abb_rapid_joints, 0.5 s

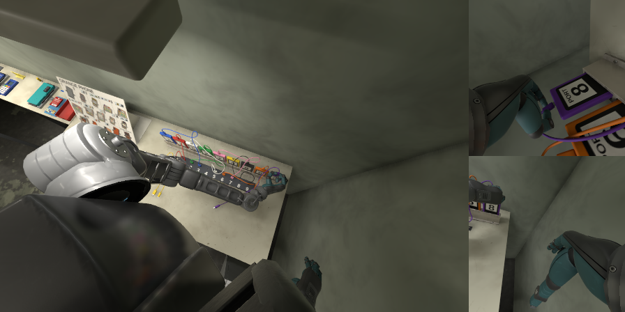R joints -54 12 4 142 5 -52 9, 251 -265 257, -1 0 -100, 100 0 -1, 96, tips 15 -12 123, 21 106 124, 4 106 125, -13 107 122. L joints 5 13 -60 76 -85 -53 29, 476 58 176, 81 56 -19, -57 82 -1, 1, tips 18 -35 107, 19 -57 108, 6 -45 63, -10 -43 56. Torso joints 695. Base. Camera 191 42 970, 19 25 -95, 80 -59 0
T_ROB_R: MoveAbsJ [-54.3,12.4,3.9,142.1,4.8,-51.6,9.4], vmax, fine, tool0;
T_ROB_R: g_MoveTo 96.0;
T_ROB_R: Set_thumb [14.9,-12.0,123.1];
T_ROB_R: Set_index [21.1,105.6,124.2];
T_ROB_R: Set_middle [3.9,106.3,125.3];
T_ROB_R: Set_ring [-12.5,106.7,121.6];
T_ROB_L: MoveAbsJ [4.7,12.9,-60.3,76.4,-84.7,-53.1,28.6], vmax, fine, tool0;
T_ROB_L: g_MoveTo 0.5;
T_ROB_L: Set_thumb [17.7,-35.0,106.5];
T_ROB_L: Set_index [18.5,-56.6,107.8];
T_ROB_L: Set_middle [6.3,-44.5,62.6];
T_ROB_L: Set_ring [-10.2,-42.7,55.5];
Set_torso [694.9];
Set_base [0.0,0.0,0.0];

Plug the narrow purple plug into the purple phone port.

T_ROB_R: MoveAbsJ [-54.4,12.5,4.0,142.2,4.8,-51.6,9.4], vmax, fine, tool0;
T_ROB_L: MoveAbsJ [5.6,12.2,-62.6,72.4,-89.9,-56.2,31.2], vmax, fine, tool0;
T_ROB_L: g_MoveTo 0.0;
T_ROB_L: Set_thumb [21.7,-51.9,96.9];
T_ROB_L: Set_index [22.2,-40.6,96.8];
T_ROB_L: Set_middle [6.3,-44.7,62.9];
T_ROB_L: Set_ring [-10.2,-42.8,55.9];
Set_base [0.0,-0.1,0.0];
